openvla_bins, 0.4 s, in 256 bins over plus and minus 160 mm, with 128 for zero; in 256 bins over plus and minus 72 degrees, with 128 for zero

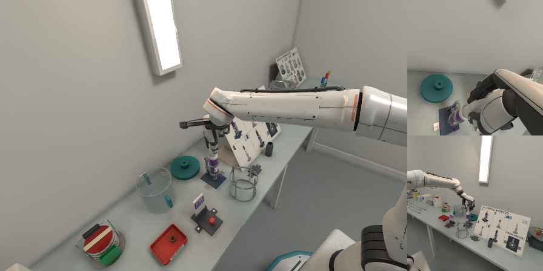R 37 46 750, 9 79 61, -10 -60 79, 16, tips 17 47 175, 36 83 177, 12 85 178, -14 61 80, -31 60 72. Base. Camera 702, -9 -79 -60

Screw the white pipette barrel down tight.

127 128 128 129 142 139 0 129 128 128 128 128 128 128 127 128 128 128 128 128 128 128 128 128 128
